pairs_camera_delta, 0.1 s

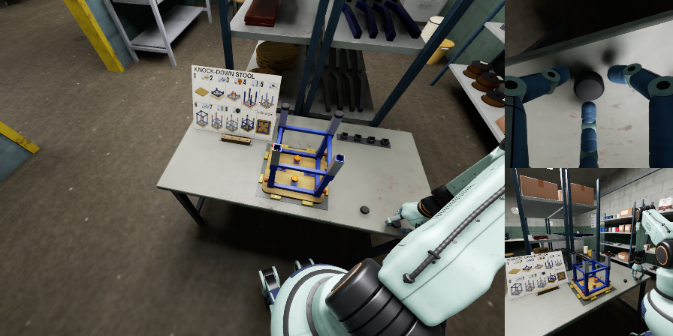R 586 223 759, -1 55 84, -53 -71 46, 47, tips 0 -32 146, 27 15 146, -27 16 146. Base. Camera 783, 0 -55 -84

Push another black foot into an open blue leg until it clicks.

position x=+0 y=+0 z=-1 grip=-2 thumb thumb_x=+0 thumb_y=+3 thumb_z=+0 index index_x=-2 index_y=-1 index_z=+0 middle middle_x=+2 middle_y=-1 middle_z=+0 | base forward=+0 left=+0 turn_left=+0.0
